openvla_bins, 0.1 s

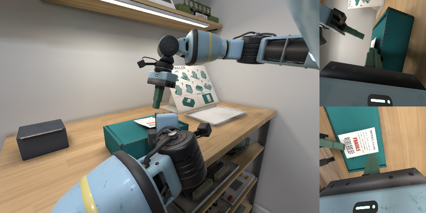R -13 -4 548, -19 97 11, -59 -21 78, 0. L 0 60 452, -18 -13 98, 4 99 13, 0. Base. Camera 1086, -1 -96 -26

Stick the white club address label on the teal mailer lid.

121 137 126 128 128 128 1 128 128 128 128 128 128 1 128 128 128
